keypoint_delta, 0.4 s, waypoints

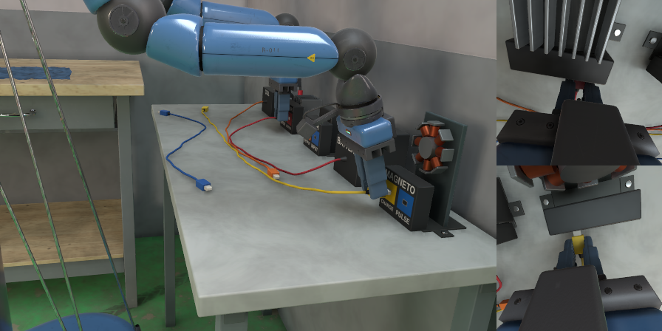R 220 274 715, 30 95 8, 23 0 -97, 16. L 101 276 1224, 3 100 1, 24 0 -97, 16. Base. Camera 1162, 1 33 95, 100 -4 0

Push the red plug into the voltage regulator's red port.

R512507502500502484492502516 L514508502492500516500500484 B499500501
